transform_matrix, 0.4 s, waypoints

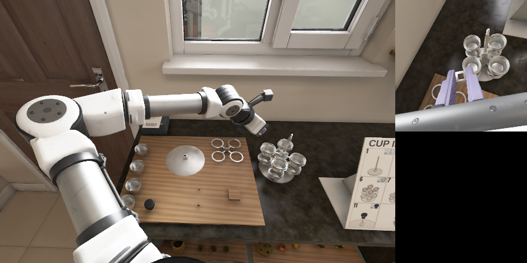R 658 -352 210, 17 -68 -71, -97 -23 -1, 17. Base. Head -15 43. Camera 250 -21 640, 71 -19 -68, -26 -97 0
matrix: 0.160 -0.972 0.170 0.658 -0.690 -0.234 -0.685 -0.352 0.705 -0.008 -0.709 0.210; gripper: 0.017
base: 0.000 0.000 0.000
head: -0.263 0.749

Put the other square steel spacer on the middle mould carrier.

matrix: 0.016 -0.999 0.028 0.612 -0.711 -0.031 -0.702 -0.415 0.703 -0.009 -0.711 0.238; gripper: 0.000
